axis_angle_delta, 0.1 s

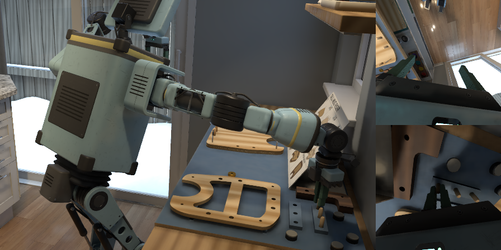R 223 -796 53, 0 0 -100, -51 -86 0, 10. L 404 154 313, 0 0 -100, 0 100 0, 110. Base. Camera -834 -1191 638, 70 63 -33, 68 -73 5

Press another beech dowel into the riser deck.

right position: 0.1 0.1 3.3; rotation: 0.00 0.00 1.00 0.5; gripper: 0.0
left position: 0.0 0.0 0.0
base: 0.0 0.0 0.0
